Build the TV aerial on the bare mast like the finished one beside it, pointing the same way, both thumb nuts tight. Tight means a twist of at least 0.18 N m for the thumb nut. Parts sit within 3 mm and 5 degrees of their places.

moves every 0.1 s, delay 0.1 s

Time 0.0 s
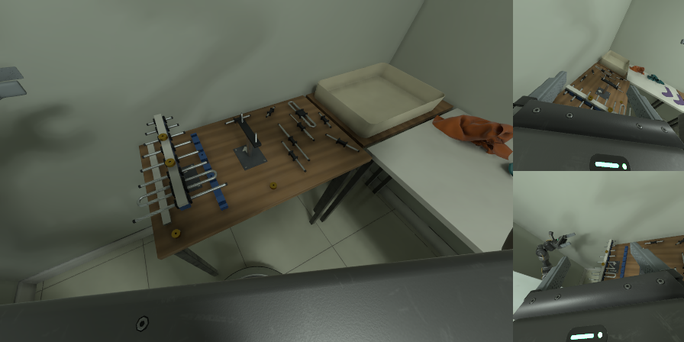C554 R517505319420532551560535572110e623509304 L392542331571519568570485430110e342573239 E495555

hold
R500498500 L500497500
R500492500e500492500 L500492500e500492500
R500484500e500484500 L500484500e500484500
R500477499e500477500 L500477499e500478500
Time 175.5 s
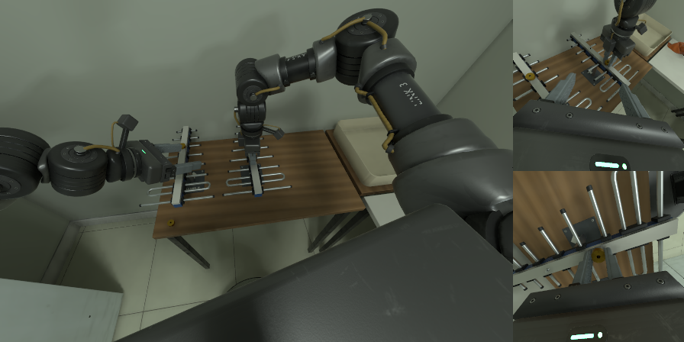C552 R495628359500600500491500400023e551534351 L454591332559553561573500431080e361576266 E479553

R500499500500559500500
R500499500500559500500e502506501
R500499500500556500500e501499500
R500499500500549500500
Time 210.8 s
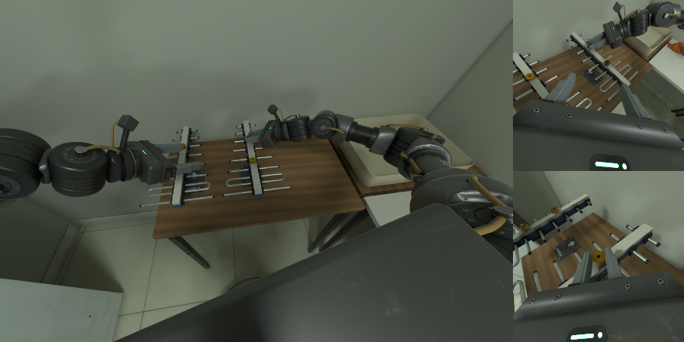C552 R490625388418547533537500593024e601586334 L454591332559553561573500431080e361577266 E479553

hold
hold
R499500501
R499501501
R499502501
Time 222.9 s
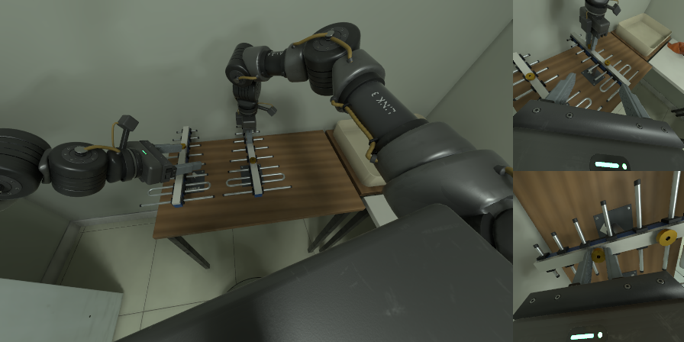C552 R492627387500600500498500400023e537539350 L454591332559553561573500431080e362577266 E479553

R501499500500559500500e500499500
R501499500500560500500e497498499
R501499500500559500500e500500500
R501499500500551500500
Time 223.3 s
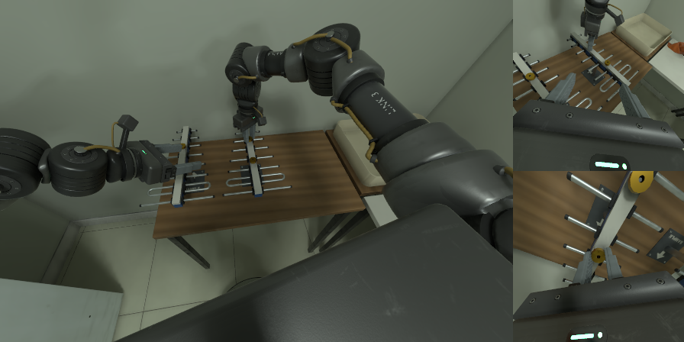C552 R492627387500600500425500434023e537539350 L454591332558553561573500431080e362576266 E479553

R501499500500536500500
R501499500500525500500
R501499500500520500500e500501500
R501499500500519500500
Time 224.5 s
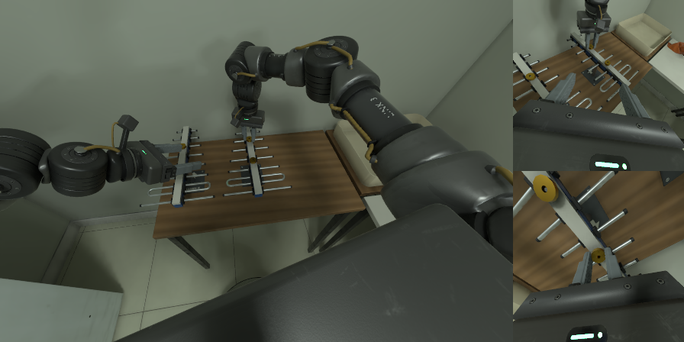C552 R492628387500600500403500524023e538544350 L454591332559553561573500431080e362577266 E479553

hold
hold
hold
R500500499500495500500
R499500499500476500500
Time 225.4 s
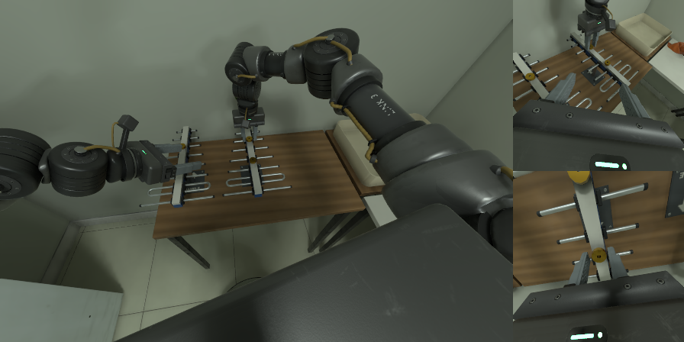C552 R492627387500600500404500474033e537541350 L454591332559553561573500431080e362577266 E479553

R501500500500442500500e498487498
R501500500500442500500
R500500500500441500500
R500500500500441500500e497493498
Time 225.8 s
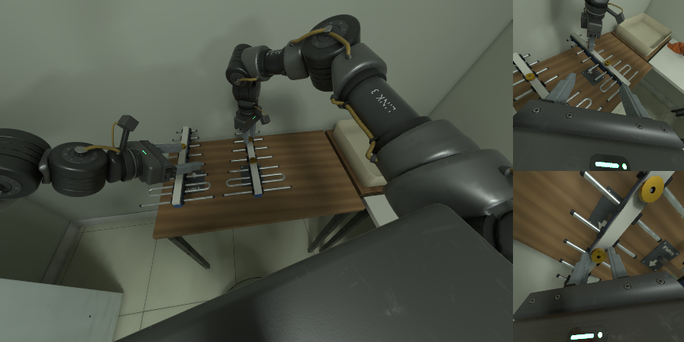C552 R492628387500600500453500412033e536536349 L454591332559553561573500431080e361577266 E479553

R500499500500441500500e498497499
R500499500500442500500e499500500
R500500500500442500500e500499500
R500500500500441500500e500500500
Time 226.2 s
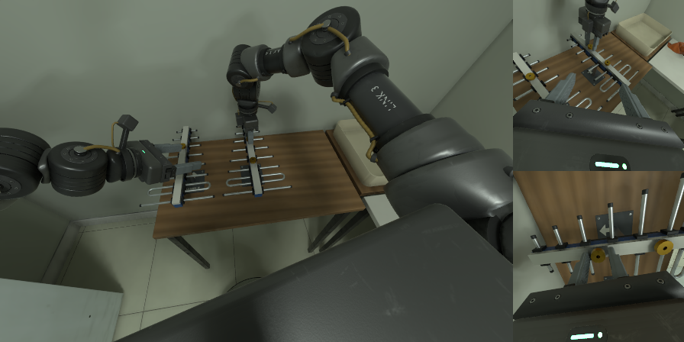C552 R492627387500600500533500406033e536534349 L454591332559553561573500431080e362576266 E479553

R500500500500441500500e500500500
R500500500500441500500e502503501
R500500500500442500500e502503501
R500500500500442500500
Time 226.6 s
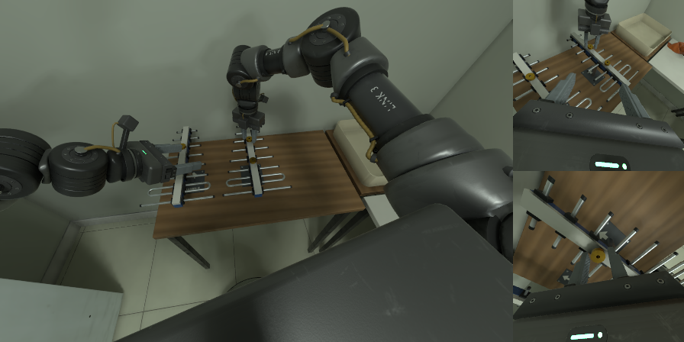C552 R492628387500600500592500461033e536535349 L454591332559553561573500431080e362577266 E479553

R500500500500441500500e499497499
R500499499500441500500e500500500
R500499500500442500500e502503501
R500500500500442500500
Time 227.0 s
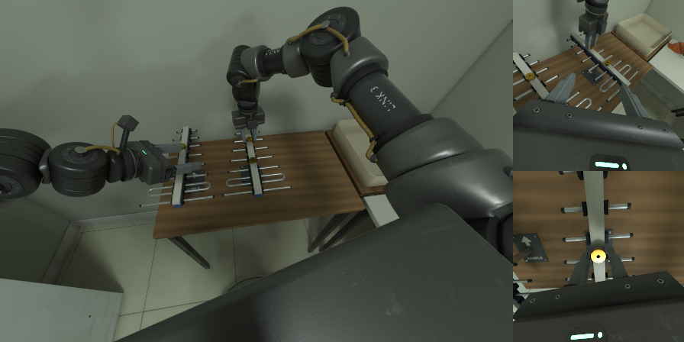C552 R492628387500600500592500540033e536534349 L454591332558553561573500431080e362577266 E479553

R501500500500441500500e500500500
R500500500500441500500e501501500
R500500500500441500500e500501500
R500500500500441500500e499500500
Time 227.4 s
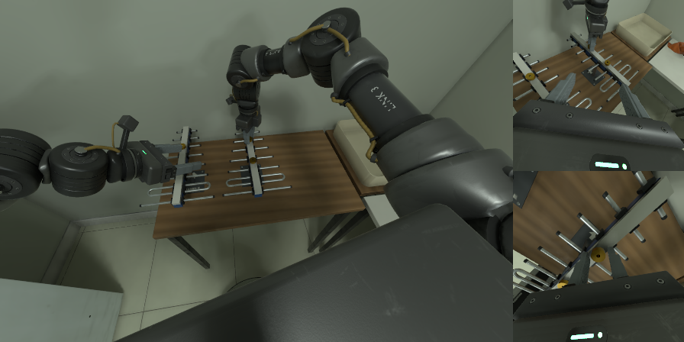C552 R492627387500600500533500594033e536534349 L454591332558553561573500431080e361577266 E479553

R500499500500441500500e500499500
R500500500500442500500
R500500500500442500500
R500500499500442500500
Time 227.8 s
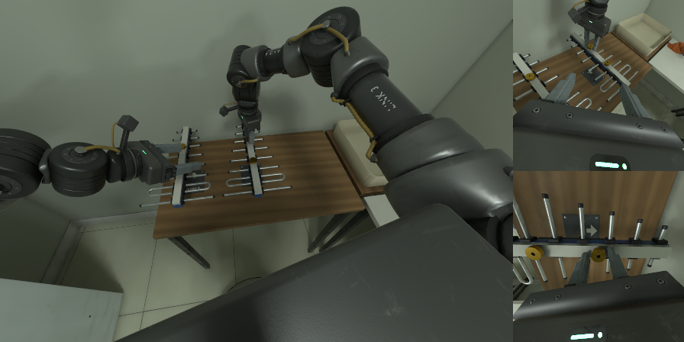C552 R491628387500600500453500588033e535533349 L454591332559553561573500431080e361577266 E479553

R500500499500444500500
R501500499500457500500
R501500500500473500500
R500500500499487500500
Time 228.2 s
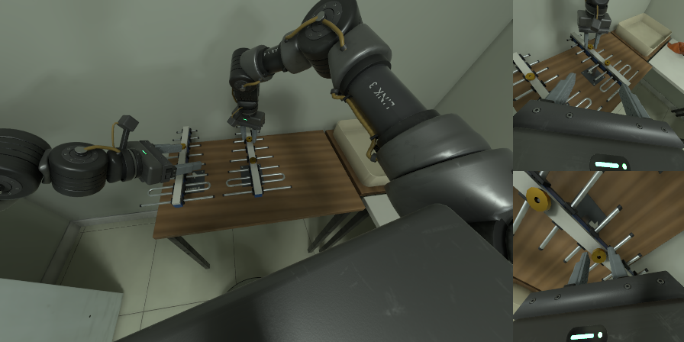C552 R492628387500600500406500533033e533529347 L454591332559553561573500431080e362577266 E479553

hold
R500500500500500500500
hold
hold
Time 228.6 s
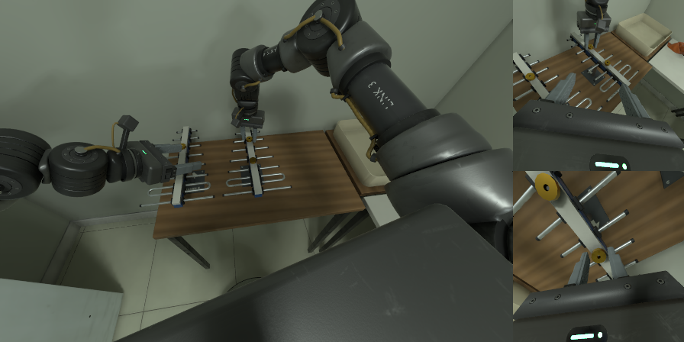C552 R492628387500600500402500522033e533528347 L454591332559553561573500431080e362577266 E479553

R501500500500500500486
hold
hold
hold
R501500500
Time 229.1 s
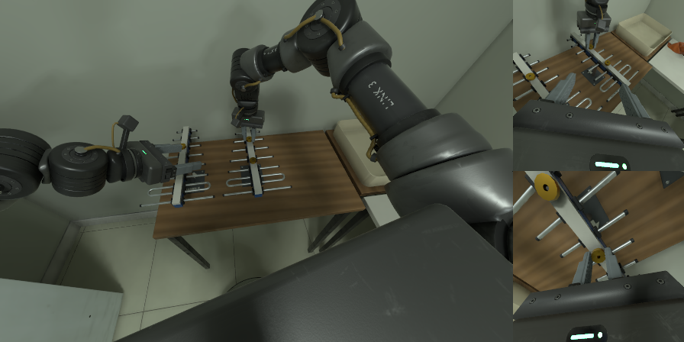C552 R492628387500600500402500522023e533528347 L454591332559553561573500431080e362577266 E479553

hold
R501500500500513500500
R501500500500535499500
R501500500500552499500
R501500500500558500500
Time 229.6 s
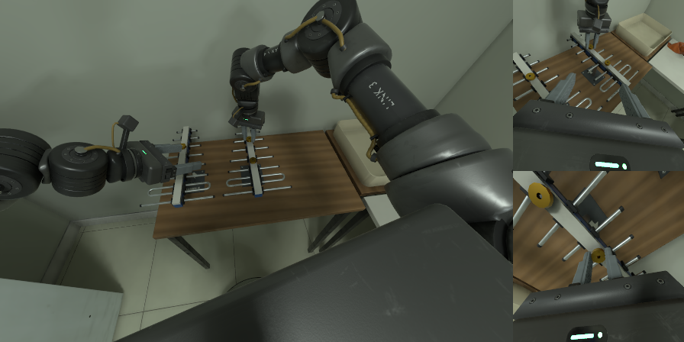C552 R492628387500600500409500541023e534530347 L454591332559553561573500431080e362577266 E479553

R501500500500559500500
R501500500500559500500
R501500500500560500500
R501500500500559500500
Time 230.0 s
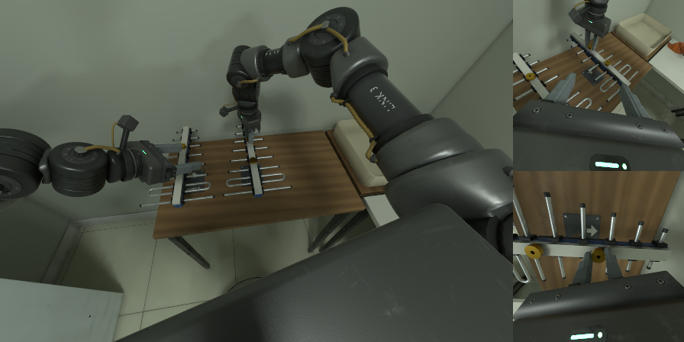C552 R491628387500600500468500595023e536535349 L454591332559553561573500431080e362577266 E479553

R501500500500559500500
R501500500500559500500e501507501
R501500499500560500500
R501500499500559499500e499502500
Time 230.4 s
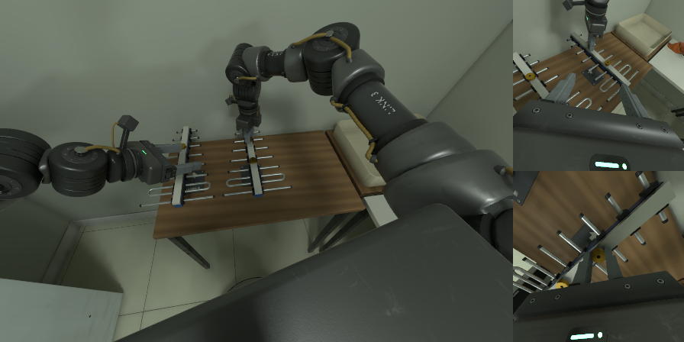C552 R491628387500600500548500588023e537539350 L454591332559553561573500431080e362577266 E479553

R501500499500560499500e500499500
R501500499500560500500e500499500
R501500499500559500500e500501500
R501500499500559500500e500500500
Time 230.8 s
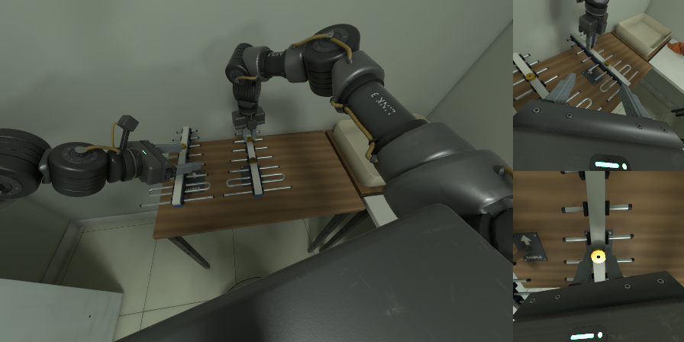C552 R492628387500600500597500523023e537540350 L454591332559553561573500431080e362577265 E479553

R501500499500559500500e500500500
R501500499500559500500e499501500
R501500499500559500500e497498499
R501500499500559500500
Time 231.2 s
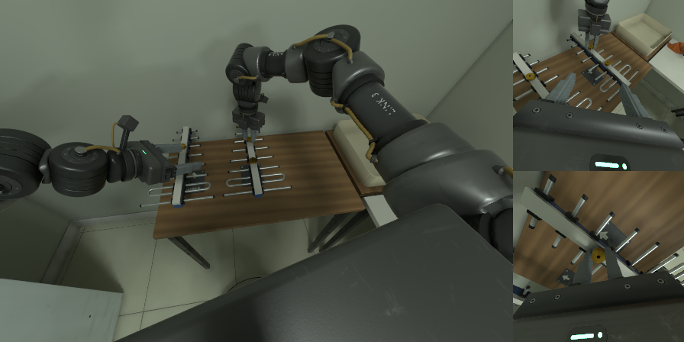C552 R492628387500600500583500444023e538540350 L454591332559553561573500431080e362577265 E479553

R501500499500559500500e500501500
R501500499499559500500e499500500
R501500499500558500500e497496499
R501500500500559500500
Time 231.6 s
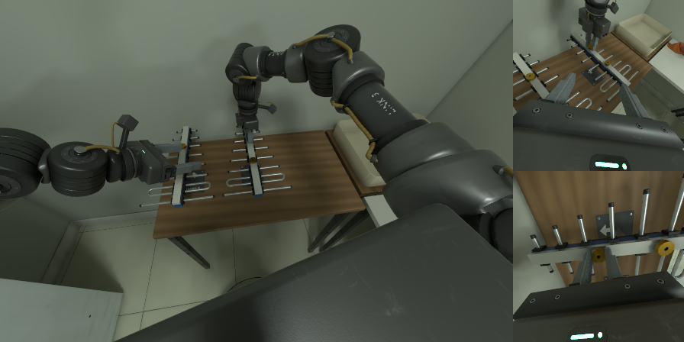C552 R492628387500600500514500401023e537540350 L454591332559553561573500431080e362577266 E479553

R501500500500559500500e500501500
R501499500500560500500e500499500
R501499500500559500500e498496499
R501499500500559500500e500500500
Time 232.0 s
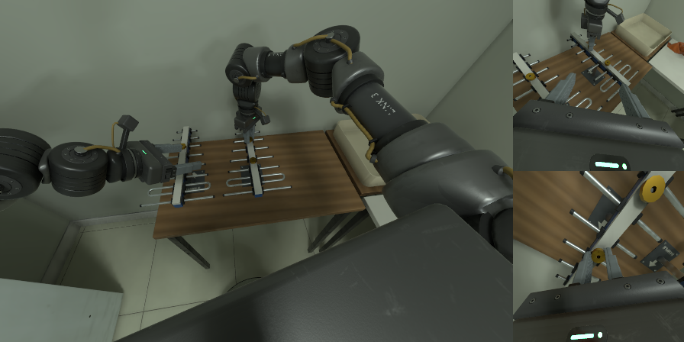C552 R492628387500600500436500423023e537540350 L454591332559553561573500431080e362577266 E479553

R501499500500558500500
R501499500500557500500
R501499500500544500500e502505501
R501499500500524500500
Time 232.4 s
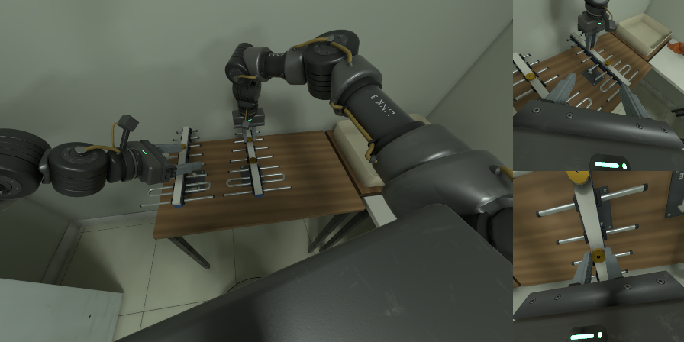C552 R492628387500600500400500493023e538543350 L454591332559553561573500431080e362577265 E479553

hold
hold
hold
R501499500500499500510
hold
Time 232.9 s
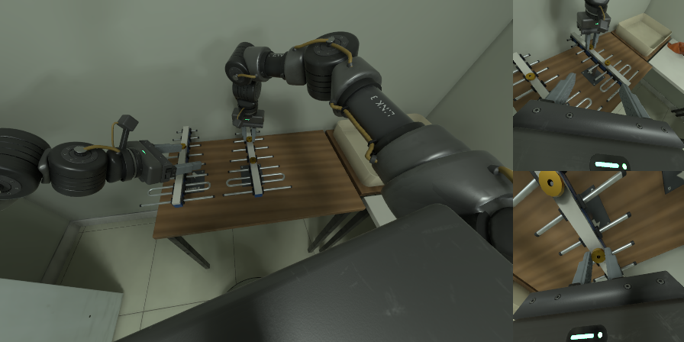C552 R492628387500600500401500515023e538543350 L454591332559553561573500431080e362577266 E479553

hold
hold
hold
hold
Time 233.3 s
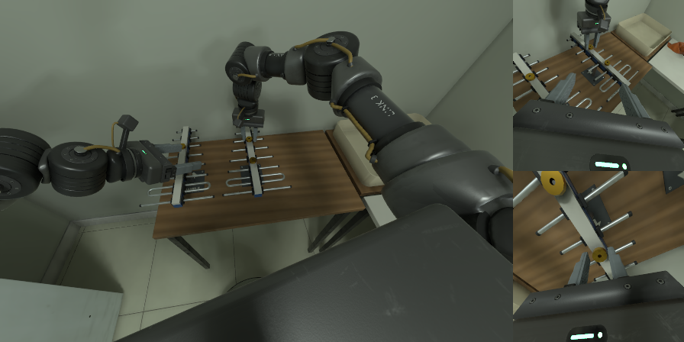C552 R492628387500600500401500514033e537542350 L454591332558553561573500431080e361577266 E479553

R499500500500488500500
R499500500500466500500
R500500499500449500500
R500500499500443500500
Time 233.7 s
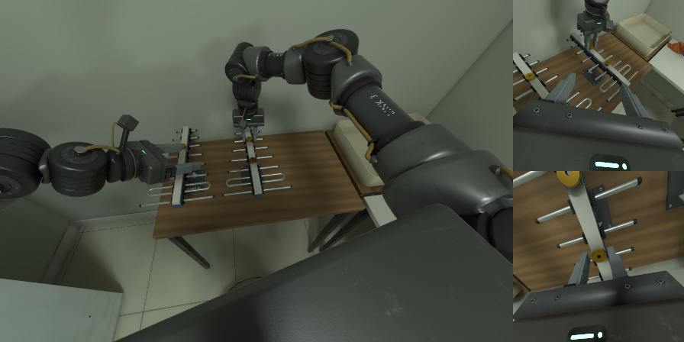C552 R492628387500600500401500485033e537542350 L454591332559553561573500431080e362577266 E479553

R500500500500442500500e498486498
R500500500500442500500
R500499500500442500500
R500499500500443500500
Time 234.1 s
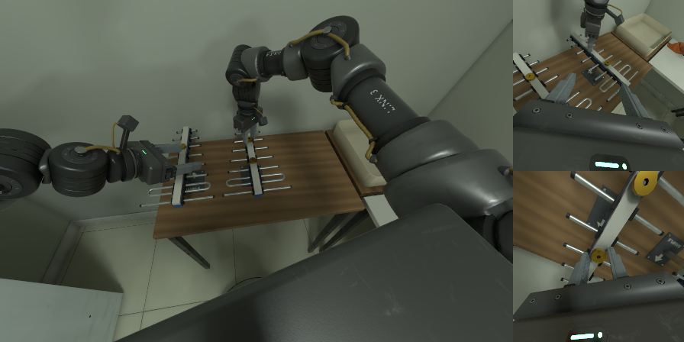C552 R492628387500600500443500418033e536537349 L454591332559553561573500431080e362577266 E479553

R500499500500443500500e499495499
R501500500500443500500e501499500
R500500500500442500500e500500500
R500500500500442500500e500500500
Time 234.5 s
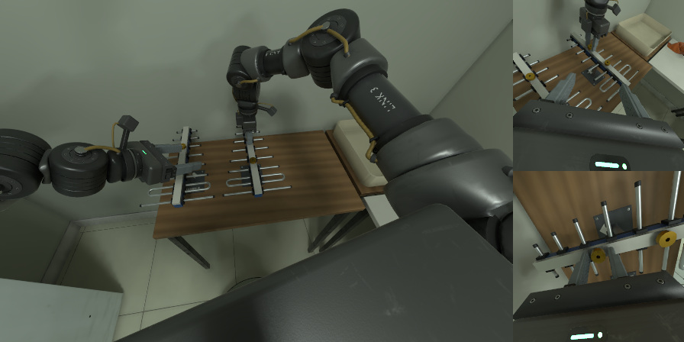C552 R492628387500600500520500402033e536535349 L454591332559553561573500431080e362577266 E479553

R500499500500442500500
R500500500500442500500e500500500
R500499500500442500500e499501500
R501501499500442500500e501503501
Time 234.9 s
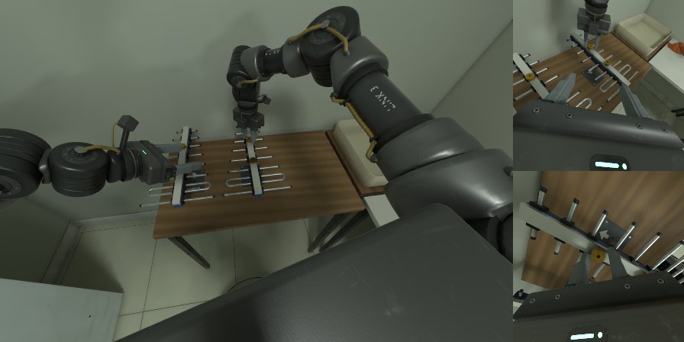C552 R491628387500600500585500447033e535534349 L454591332559553561573500431080e362577266 E479553

R500500500500442500500
R500500500500443500500e500500500
R500499500500442500500e499501500
R500500500500443500500e502503501
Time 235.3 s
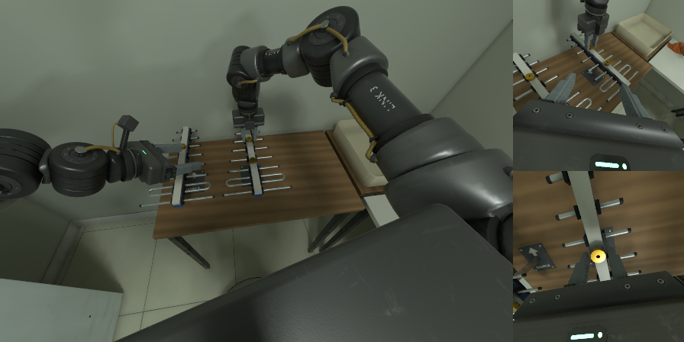C552 R491628387500600500597500525033e535534349 L454591332558553561573500431080e361577266 E479553

R500500500500443500500
R501500500500442500500e500500500
R500499499500442500500e500500500
R500500499500443500500e502503501
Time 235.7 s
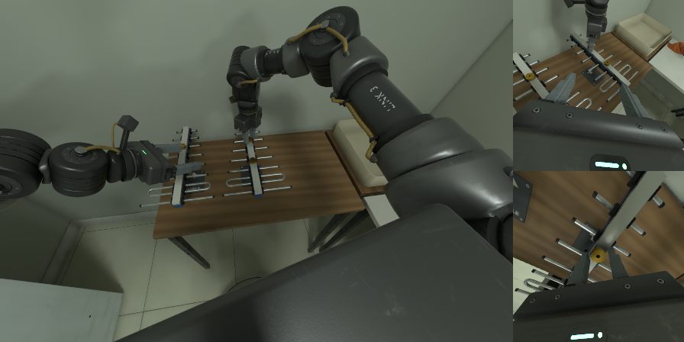C552 R492628387500600500549500587033e535534349 L454591332558553561573500431080e361577266 E479553

R500500500500442500500
R501500500499442500500e500500500
R500499500500442500500e499500500
R500500500500442500500
